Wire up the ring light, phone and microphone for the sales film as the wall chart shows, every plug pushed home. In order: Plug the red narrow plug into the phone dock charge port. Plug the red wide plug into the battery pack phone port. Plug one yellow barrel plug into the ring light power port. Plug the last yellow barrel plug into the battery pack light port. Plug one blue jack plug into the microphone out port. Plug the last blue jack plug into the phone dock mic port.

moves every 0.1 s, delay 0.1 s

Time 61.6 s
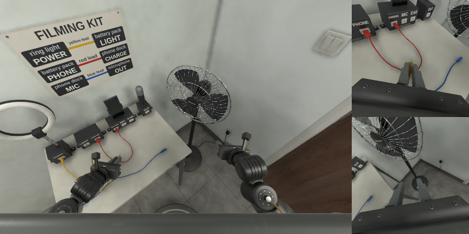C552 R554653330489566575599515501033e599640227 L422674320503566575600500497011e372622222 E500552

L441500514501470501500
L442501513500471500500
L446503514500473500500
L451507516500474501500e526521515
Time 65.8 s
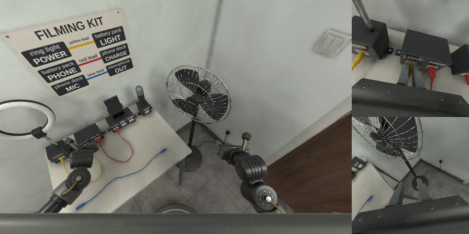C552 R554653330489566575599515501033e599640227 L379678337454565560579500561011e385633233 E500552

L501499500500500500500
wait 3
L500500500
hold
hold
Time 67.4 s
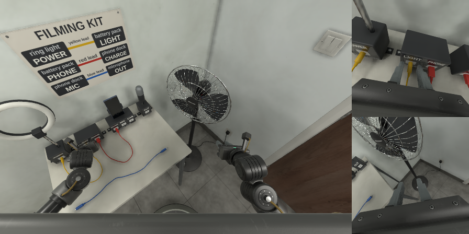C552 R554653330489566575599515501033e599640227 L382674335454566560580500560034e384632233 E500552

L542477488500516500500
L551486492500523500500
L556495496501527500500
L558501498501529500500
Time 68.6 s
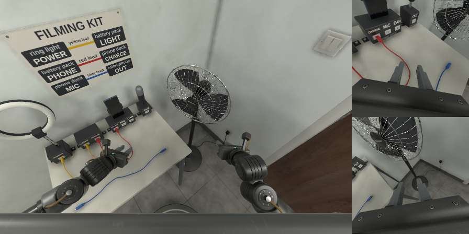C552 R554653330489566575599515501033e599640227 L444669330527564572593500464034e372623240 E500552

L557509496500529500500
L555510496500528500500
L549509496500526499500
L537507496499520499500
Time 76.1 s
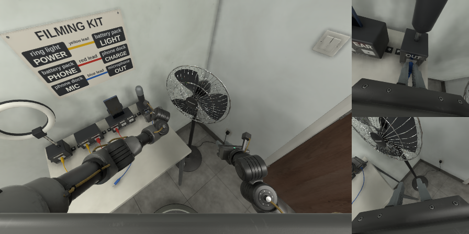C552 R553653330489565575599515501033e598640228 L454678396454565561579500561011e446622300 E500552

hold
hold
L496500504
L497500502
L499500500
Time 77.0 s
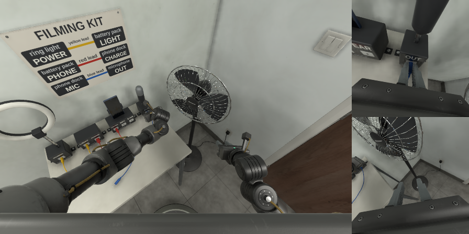C552 R554653330489566575599515501033e599640227 L455678396454564562580499560011e447622299 E500552

L500500498500499500523
hold
hold
hold
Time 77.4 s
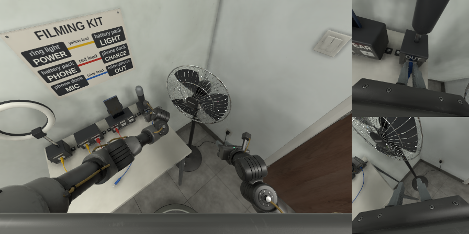C552 R554653330489566575599515501033e599640227 L455678395453564561579499561026e447622299 E500552

hold
hold
L501495499500502501500
L504487495501505501500
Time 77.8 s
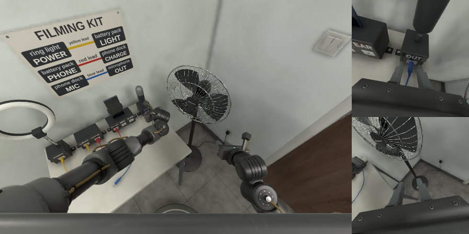C552 R553654330489566575599515501033e599640227 L455678395453563562580500560034e446622299 E500552

L508476490502510502500
L511465486504514503500e465509493
L512463484504515503500
L512466485504514502500
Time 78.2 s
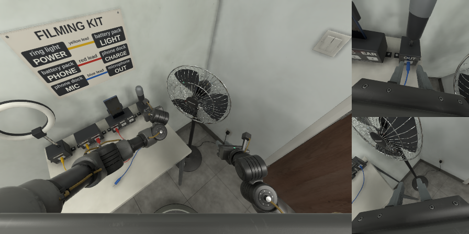C552 R554653330489566575599515501033e599640227 L459666390463559571589500546034e434625297 E500552

L508476490503510502500
L504488495
L501497499
hold
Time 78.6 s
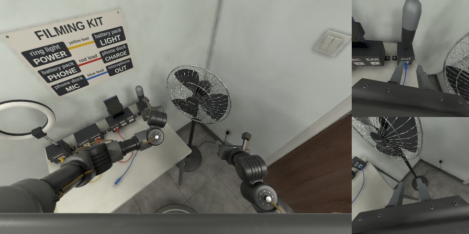C552 R554653330489566575599515501033e599640227 L461659387468557576592500538034e428624298 E500552

hold
hold
L500502497499501500500
L502507492498502498500
L504514483496504497500
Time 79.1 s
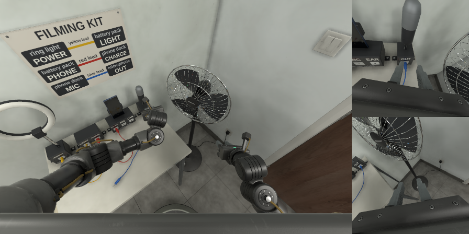C552 R554653330489566575599515501033e599640227 L461660387469558576593500538034e427625297 E500552

L506519474494506495500e490517476
L505521465492507493500e487522466
L503521458492508492500e483525458
L500516454493509491500e479524451
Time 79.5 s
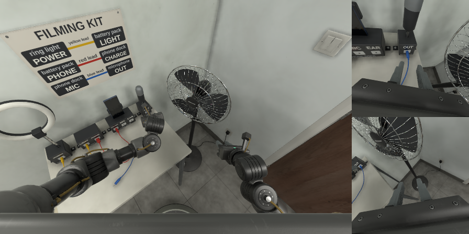C552 R553653330489566575599515501033e599640227 L464668373482568572596495529034e421633284 E500552

L495510452494510491500e477523445
L490501452497510492500e476519441
L484494452499509494500e475515438
L479486453501508495500e475509437
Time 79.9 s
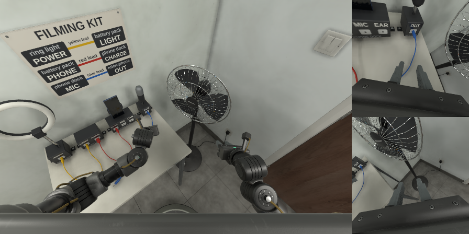C552 R554653330489566575599515501033e599640227 L461670356498572569598487518034e412641261 E500552

L476480455503508497500e476505439
L476476459504508499500e478501443
L477474465505507501500e480497450
L479475471505505501500e483494459
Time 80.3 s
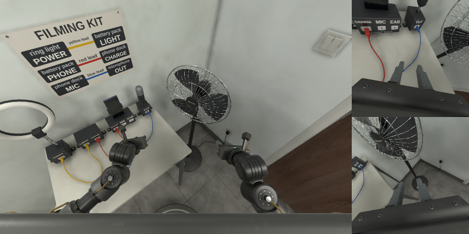C552 R554653330489566575599515501033e599640228 L452662339508570571598483506034e403641239 E500552

L484479476504504502500e487494467
L489485484503503502500e491495477
L494491491502502501500e495497486
L497497497
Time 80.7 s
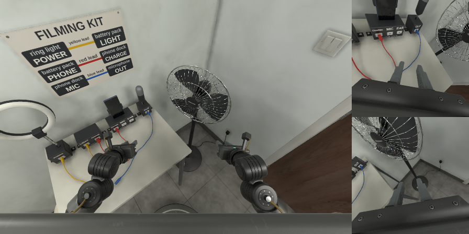C552 R554653330489566575599515501033e599640228 L446654330511566574599485499034e398639228 E500552

hold
hold
hold
hold
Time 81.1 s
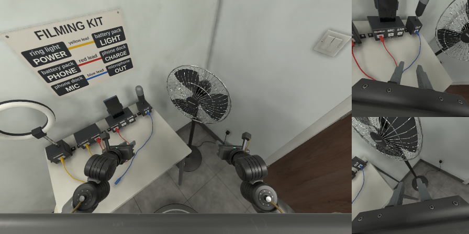C552 R554653330489566575599515501033e599640227 L445654329511566575599485499034e398639228 E500552

B500500504
B500500514
B500500528
R499500500 L499500500 B500500542
B500500555
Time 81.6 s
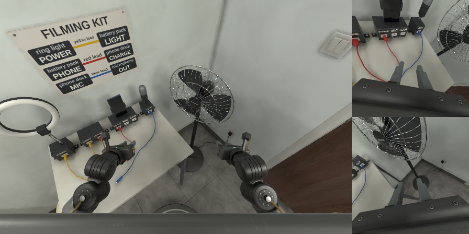C552 R553653330489566575599515501033e598640229 L445654329511566575599485499034e398639226 E500552

R498500500 L499500499 B500500565
L499500499 B500500571
B500500576
B500500577
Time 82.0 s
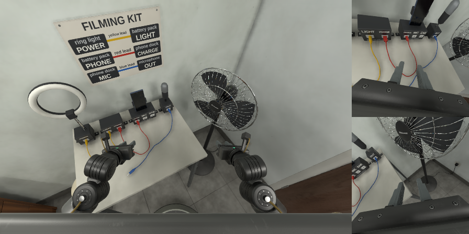C552 R553653330489566575599515501033e597641230 L445654329511566574599485499034e397639225 E500552

B500500575
B500500573
B500500565
B500500555
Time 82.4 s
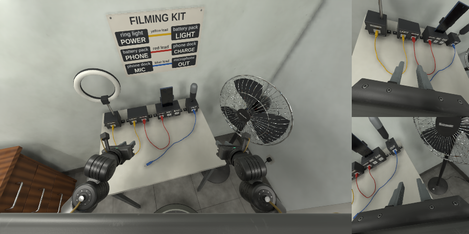C552 R553653330489566575599515501033e598641227 L445654329511566575599485499034e397639228 E500552

B500500544
R501500500 B500500531
B500500516
R502500500 L502500501
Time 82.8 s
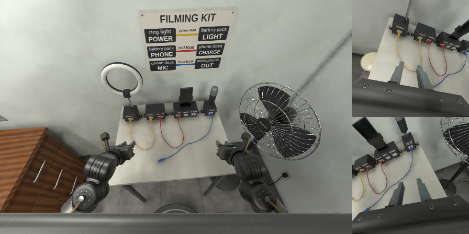C552 R553653330490566575599515501033e598640227 L445654329511566575599485499034e397639228 E500552

hold
hold
hold
hold
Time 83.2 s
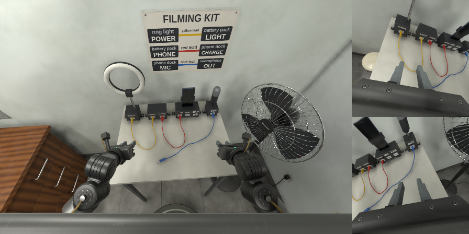C552 R553654330489566575599515501033e599640227 L445654330511566575599485499034e398639228 E500552

R493501501501495500500
R486503501502488499500
R479507500502481498500
R472510499501476498500
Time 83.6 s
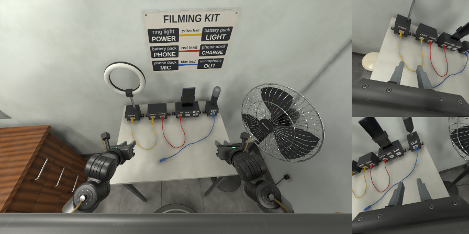C552 R550654330483564575598513511033e615633237 L446654330511566575599485499034e399639228 E500552

R467511497501472498500
R466512496502470498500
R465512496502469499500
R467511496502470499500
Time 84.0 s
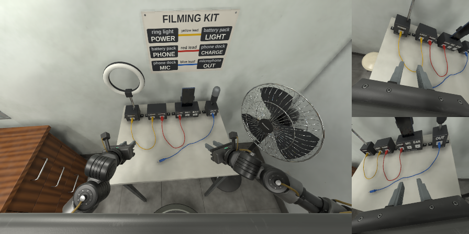C552 R535659329455563563585509552033e625624252 L446654330511566575599485499034e399639228 E500552

R468511496501470498500
R468511496502470498500
R468511496502471498500
R467511495502470498500
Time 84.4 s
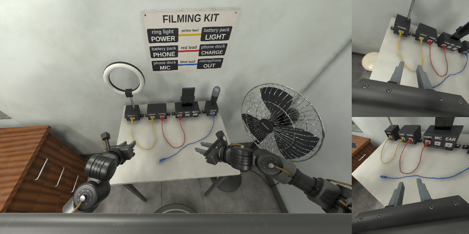C552 R522663328435563543558505581033e623621266 L445654329511566575599485499034e398639228 E500552

R468510495502470498500
R469510496502470498500
R469510497502470498500
R469511497501471499500
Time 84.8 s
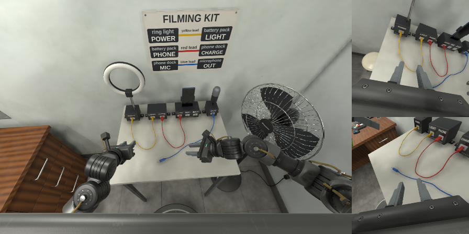C552 R511667326425564519526501597033e614620281 L445654330511566575599485499034e398639228 E500552

R468511497501471500500
R468510496500471500500
R470509497500472500500
R474508497500474500500
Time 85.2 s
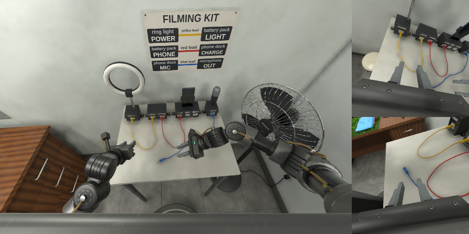C552 R497672325424563485481500598033e598616298 L445654330511566575599485499034e398639228 E500552

R480507498500480500500
R487504499500487499500
R494502499500493499500
R498501499500496500500
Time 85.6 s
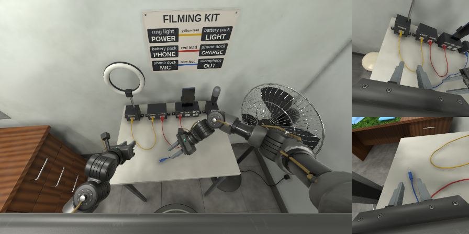C552 R491674324429564470461500592033e586612307 L446654329511566574599485499034e399639228 E500552

hold
hold
hold
R494504498
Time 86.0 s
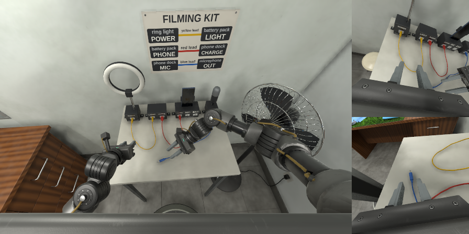C552 R491674324429563468459500591033e585612308 L445654329511566575599485499034e398639228 E500552

R488509495
R483514492
R482516492
R483515493e485501502
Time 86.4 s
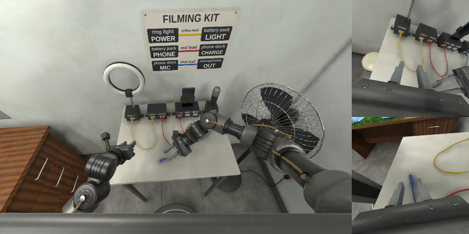C552 R485679322429563468459500591033e579614307 L445654330511566575599485499034e398639228 E500552

R487513494e489497506
R492510496
R495508497
R497505499
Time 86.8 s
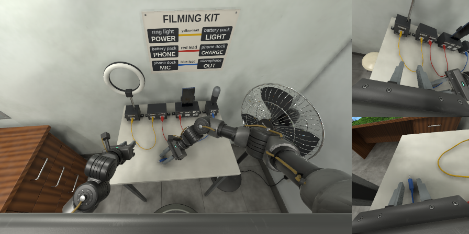C552 R481684320429563468459500591033e576614308 L445654330511566575599485499034e398639228 E500552

hold
R500500500
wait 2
R500500500500500500466
hold
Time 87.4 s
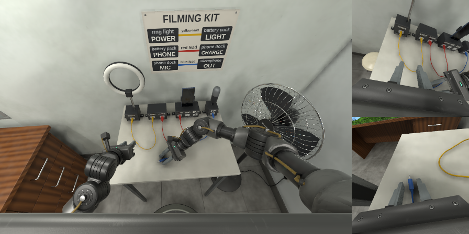C552 R481684320429563469459500591031e575614308 L446654330511566575599485499034e398639228 E500552

hold
hold
hold
hold
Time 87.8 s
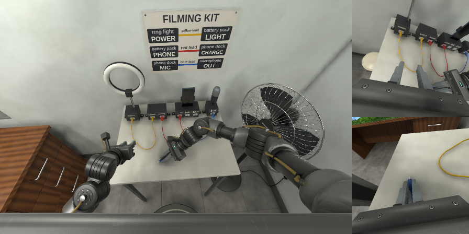C552 R481684320429563468459500591010e575614308 L446654330511566575599485499034e398639228 E500552

R501494500500502500500
R503483501500506500500
R508475505500512500500
R513472512500519500500
R517479520500524500500
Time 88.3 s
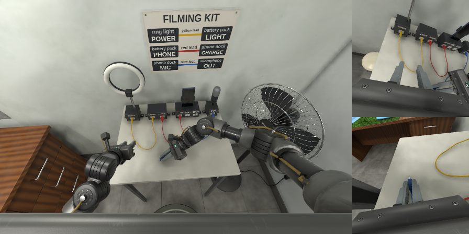C552 R484676322426564480474500596010e586615305 L446654329511566575599485499034e398639228 E500552

R518488527500528501500
R518497531500528501500
R518500532500528500500
R519500533500528500500
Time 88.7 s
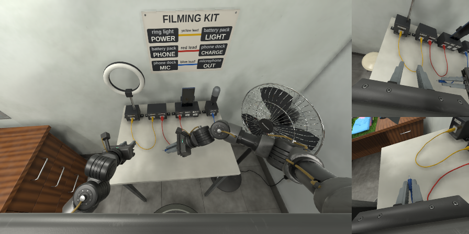C552 R490673332423564505507500600010e597619296 L445654330511566575599485499034e398639228 E500552

R520500532500528500500
R521500532500528500500
R521500532500529500500
R521501532501529500500
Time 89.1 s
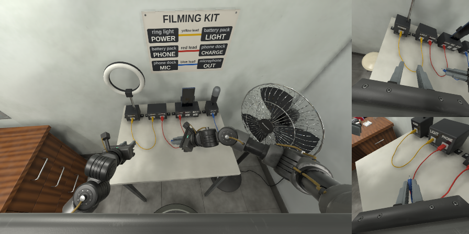C552 R498673345431564533544501590010e600623289 L445654330511566575599485499034e398639228 E500552

R521501532501528500500
R521500531501528500500
R522500530500528500500
R523501530500528499500
